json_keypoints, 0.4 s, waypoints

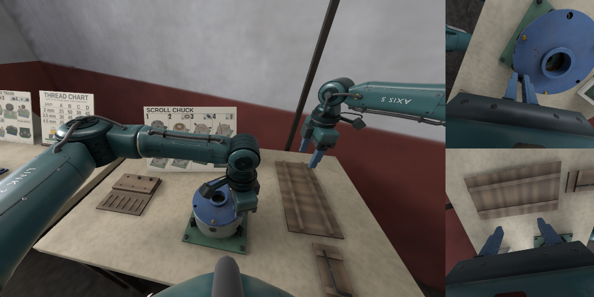R 509 -272 201, 0 0 -100, -100 4 0, 71. L 353 -35 127, 0 0 -100, 97 23 0, 11. Base. Camera 117 2 522, 80 2 -60, 2 -100 0
{"right": {"points": [508.5, -272.2, 320.6, 554.5, -274.1, 200.7, 463.2, -270.6, 200.4]}, "left": {"points": [353.0, -34.9, 247.1, 367.7, -31.9, 127.1, 337.8, -38.8, 127.2]}, "base": [0.0, 0.0, 0.000]}

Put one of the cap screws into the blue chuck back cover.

{"right": {"points": [507.8, -271.8, 320.6, 554.1, -273.8, 200.9, 462.9, -270.3, 200.3]}, "left": {"points": [353.5, -33.8, 252.1, 373.4, -29.8, 132.1, 333.7, -39.2, 132.1]}, "base": [0.0, 0.1, 0.000]}
